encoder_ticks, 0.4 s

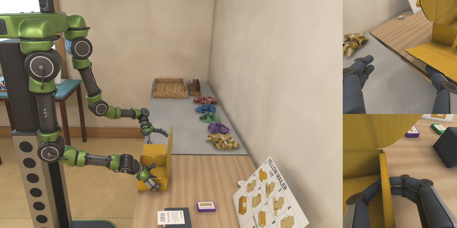R joints -12 -10 85 31 -31 68, 533 -148 853, 70 -26 -66, -15 -96 22, 11, tips 0 -41 148, 12 -12 126, -12 -14 129. L joints 35 6 68 50 -99 -24, 534 297 897, 76 -47 -45, -63 -70 -35, 111, tips 0 65 146, 12 -64 146, -12 -64 147. Torso joints 775. Base. Camera 535 -1234 1739, 4 92 -39, 100 -3 3
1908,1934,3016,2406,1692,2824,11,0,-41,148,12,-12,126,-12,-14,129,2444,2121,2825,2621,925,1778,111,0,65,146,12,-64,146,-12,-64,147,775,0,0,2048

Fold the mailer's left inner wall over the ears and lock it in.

1899,1938,2994,2391,1727,2827,0,0,-31,146,12,-17,122,-12,-17,126,2364,2036,3039,2661,915,2130,112,0,65,146,12,-64,146,-12,-64,147,775,0,0,2048
